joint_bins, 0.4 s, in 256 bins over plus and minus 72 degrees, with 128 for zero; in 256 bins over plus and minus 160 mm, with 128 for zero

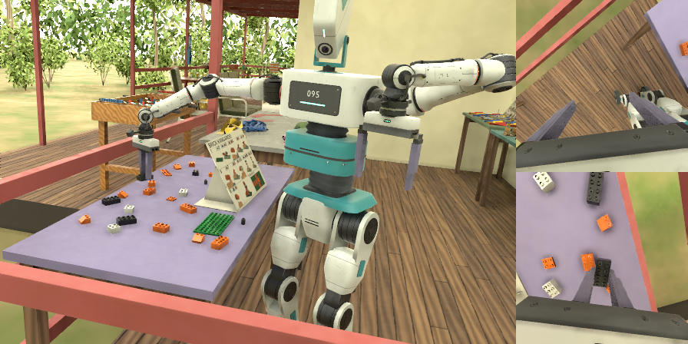R joints 82 84 -118 54 -68 62 -36, 303 -718 72, 0 0 -100, 1 -100 0, 30. L joints -3 113 12 124 114 -84 36, 328 362 325, 0 0 -100, 0 -100 0, 128. Torso joints 398. Base. Camera 1373 826 618, -74 -62 -26, -66 75 7

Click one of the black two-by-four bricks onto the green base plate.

128 128 128 128 128 128 128 0 129 128 128 128 128 128 128 255 128 128 128 149
